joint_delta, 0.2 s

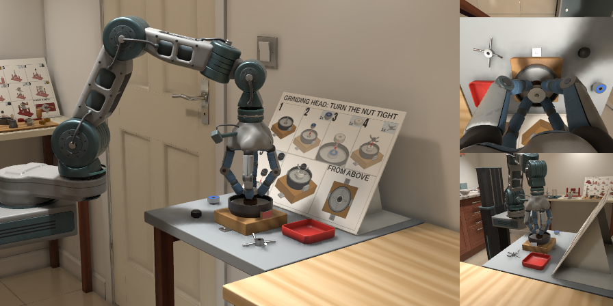R joints 54 -15 19 95 0 66 -89, 464 -387 87, 0 0 -100, 65 76 0, 31, tips 0 -24 158, 25 0 157, 0 26 158, -25 0 157. Torso joints 512. Base. Camera -410 -1645 523, 53 82 -22, 84 -54 0

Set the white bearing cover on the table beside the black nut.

R497504481475500544500485t500510496i489500495m500485494r512500495 B500500500
